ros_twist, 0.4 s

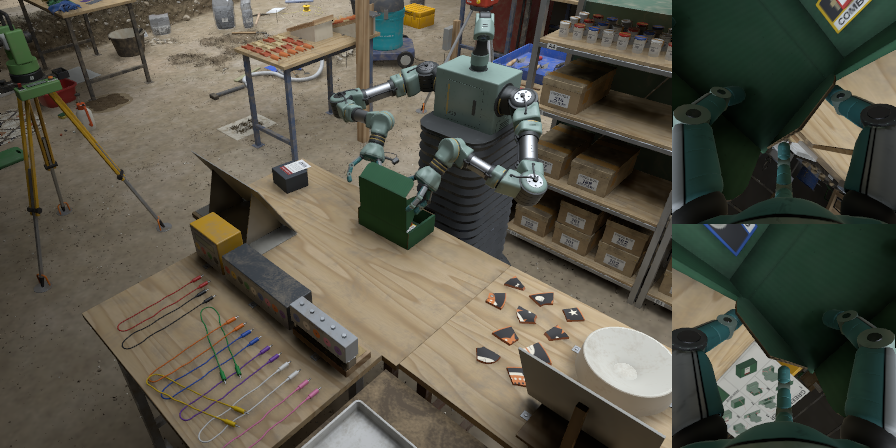R 555 -96 964, 66 23 -72, 68 25 70, 96, tips 0 -57 147, 48 28 147, -48 28 147. L 557 106 966, 65 -25 -72, -67 26 -70, 97, tips 0 58 147, 48 -29 147, -48 -28 147. Base. Camera 1774 1048 2030, -55 -59 -60, -71 70 -4

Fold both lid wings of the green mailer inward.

right_twist: {linear: {x: 0.001, y: 0.000, z: -0.001}, angular: {x: 0.00, y: 0.00, z: 0.00}}
right_gripper: {position: 0.095}
right_thumb: {thumb_x: 0.000, thumb_y: 0.005, thumb_z: 0.000}
right_index: {index_x: 0.000, index_y: 0.000, index_z: 0.000}
right_middle: {middle_x: 0.000, middle_y: 0.000, middle_z: 0.000}
left_twist: {linear: {x: -0.002, y: 0.000, z: 0.000}, angular: {x: 0.00, y: 0.00, z: 0.00}}
left_gripper: {position: 0.095}
left_thumb: {thumb_x: 0.000, thumb_y: -0.002, thumb_z: 0.000}
left_index: {index_x: 0.000, index_y: 0.000, index_z: 0.000}
left_middle: {middle_x: 0.000, middle_y: 0.000, middle_z: 0.000}
cmd_vel: {linear: {x: 0.000, y: 0.000}, angular: {z: 0.000}}
